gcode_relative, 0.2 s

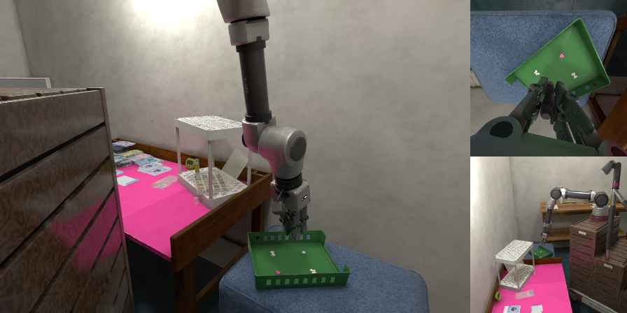R 827 159 105, 25 14 -96, -49 87 0, 16. Camera 557 -376 477, 19 94 -29, 98 -19 1

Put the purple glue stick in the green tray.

G91 G1 X3.9 Y7.2 Z-21.2 A-0.2 B0.5 C0.5 S0.4
